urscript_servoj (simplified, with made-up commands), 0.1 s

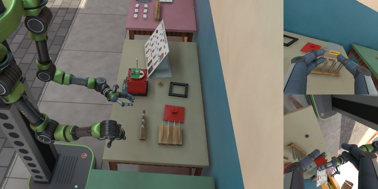R joints 5 10 103 27 -100 -155, 481 -132 277, -42 57 -71, -85 2 52, 55, tips 0 -37 145, 12 35 146, -12 36 146. L joints 3 -14 93 97 -49 6, 564 137 219, 96 -12 -24, -7 -97 23, 31, tips 0 25 146, 12 -23 146, -12 -23 146. Torso joints 752. Base. Camera 734 -999 1538, -6 67 -74, 100 9 0
right: servoj([0.0828, 0.1812, 1.7989, 0.4629, -1.7431, -2.7117])
right: rq_move(143)
right: set_thumb([0.000, -0.037, 0.145])
right: set_index([0.012, 0.035, 0.146])
right: set_middle([-0.012, 0.036, 0.146])
left: servoj([0.0477, -0.2489, 1.6214, 1.6965, -0.8585, 0.1036])
left: rq_move(193)
left: set_thumb([0.000, 0.025, 0.146])
left: set_index([0.012, -0.023, 0.146])
left: set_middle([-0.012, -0.023, 0.146])
set_torso([0.752])
set_base([0.000, 0.000, 0.0000])

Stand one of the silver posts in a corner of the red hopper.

right: rq_move(142)
right: set_index([0.012, 0.036, 0.146])
left: servoj([0.0465, -0.1747, 1.4885, 1.7319, -0.8317, -0.0343])
left: rq_move(192)
left: set_index([0.012, -0.024, 0.146])
left: set_middle([-0.012, -0.024, 0.146])
set_base([0.000, 0.000, 0.0001])
